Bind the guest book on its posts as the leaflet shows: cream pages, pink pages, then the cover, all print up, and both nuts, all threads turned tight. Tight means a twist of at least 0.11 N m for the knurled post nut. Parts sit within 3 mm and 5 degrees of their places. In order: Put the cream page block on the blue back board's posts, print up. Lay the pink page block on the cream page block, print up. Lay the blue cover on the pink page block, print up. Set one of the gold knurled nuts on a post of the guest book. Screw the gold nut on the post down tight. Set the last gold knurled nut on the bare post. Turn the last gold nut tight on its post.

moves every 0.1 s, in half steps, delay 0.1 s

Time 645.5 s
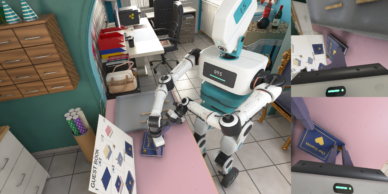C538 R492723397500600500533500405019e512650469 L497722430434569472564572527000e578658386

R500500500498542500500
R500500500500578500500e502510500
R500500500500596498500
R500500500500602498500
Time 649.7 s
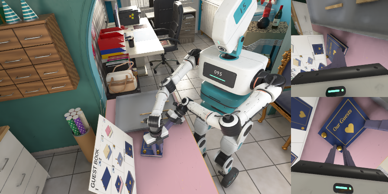C538 R492723397500600500584500554027e514656469 L497722430433569472564572527000e578658386

R498500500500390500500
R500502500500390500500
R500502500500390500500
R500500498500390500500
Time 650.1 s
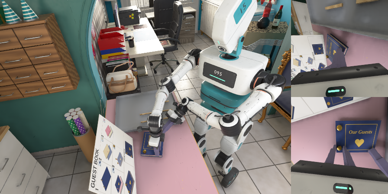C538 R492723397499600500507500600027e513654469 L497722430433569472564572527000e578658386

R500500498500392498500
R500500500500392498500
R498500500500390500500
R498500500500390500500
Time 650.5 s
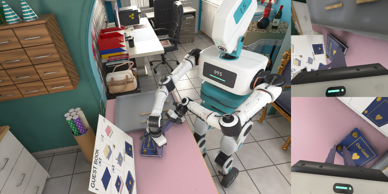C538 R492723397500600500440500580027e513653469 L497722430433569472564572527000e578658386

R500500500500390500500
R500502500500390500500
R498502499500390500500
R498500499500392500500e502504500
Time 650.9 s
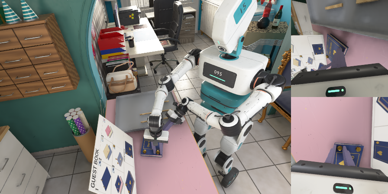C538 R492723397500600500400500509027e512652470 L497722430433569472564572527000e578658386

R500500500500392498500
R500502500500390498500
R498502500500390500500
R500500500500390500500
